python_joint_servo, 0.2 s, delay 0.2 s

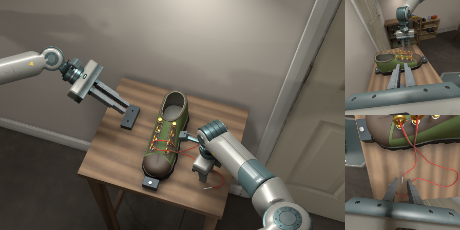R joints 91 34 -108 93 -90 73 152, 642 -194 14, 0 0 -100, 100 -5 0, 32. L joints 74 49 -78 93 -52 50 -61, 658 115 164, 7 -86 -50, -100 -9 0, 13. Torso joints 662. Base. Camera 96 -354 1279, 47 24 -85, 47 -88 1
right.servo_j([1.597, 0.587, -1.890, 1.618, -1.565, 1.266, 2.650])
right.gripper.move(0.032)
left.servo_j([1.294, 0.856, -1.359, 1.622, -0.899, 0.881, -1.059])
left.gripper.move(0.013)
torso.move(0.662)
base.move(0.000, 0.000, 0.000)

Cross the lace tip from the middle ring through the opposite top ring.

right.servo_j([1.599, 0.542, -1.901, 1.615, -1.569, 1.253, 2.883])
